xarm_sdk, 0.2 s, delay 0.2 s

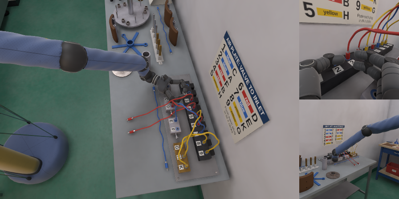R 313 -1248 75, -36 -93 -10, -93 37 -4, 20, tips 0 -22 159, 15 21 160, -15 21 160. Base. Camera -252 -1130 1041, 46 7 -88, 13 -99 -1
arm.set_servo_cartesian([313.0, -1247.9, 75.5, -158.0, -84.1, -133.4])
arm.set_gripper_position(113)
arm.move_thumb(0.0, -21.9, 158.8)
arm.move_index(15.2, 20.8, 160.1)
arm.move_middle(-15.2, 21.1, 159.8)
base.move(0.0, 0.0, 0.0)

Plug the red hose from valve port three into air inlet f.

arm.set_servo_cartesian([322.8, -1219.4, 90.4, -170.5, -78.5, -121.4])
arm.set_gripper_position(111)
arm.move_thumb(0.0, -22.2, 158.4)
arm.move_index(15.2, 20.7, 160.2)
arm.move_middle(-15.2, 20.3, 159.9)
base.move(0.1, 0.0, 0.0)
